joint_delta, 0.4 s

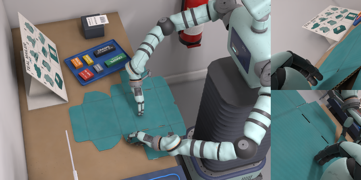R joints 70 31 -63 67 111 -63 -32, 561 -19 814, 5 1 -100, 8 100 1, 72, tips 13 -3 104, 17 82 105, 4 82 105. L joints 53 52 -61 79 -37 0 105, 640 172 831, 46 -34 -82, -66 48 -57, 21, tips 12 -22 105, 18 -56 105, 3 -56 105. Torso joints 226. Base. Camera 921 1069 2307, -19 -61 -77, -96 28 2

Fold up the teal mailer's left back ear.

R498490496483500497491502t499502500i500500501m500507501 L617534370563603407551499t500500500i500499500m500500500 B500500500
